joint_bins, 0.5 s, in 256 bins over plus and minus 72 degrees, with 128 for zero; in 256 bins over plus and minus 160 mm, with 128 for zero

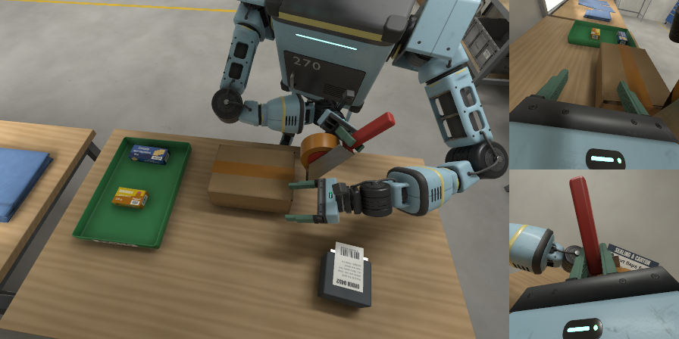R joints 85 0 -105 114 -56 -84 -124, 377 171 1046, 76 53 38, 27 -79 55, 22. L joints 69 47 -58 104 -76 33 -52, 529 81 914, 29 -89 -35, -96 -29 -7, 90. Torso joints 423. Base. Camera 821 122 1520, -47 -25 -84, -45 89 -1

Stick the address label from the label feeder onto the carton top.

128 128 128 128 128 128 128 0 128 128 128 128 128 128 128 209 128 135 116 147
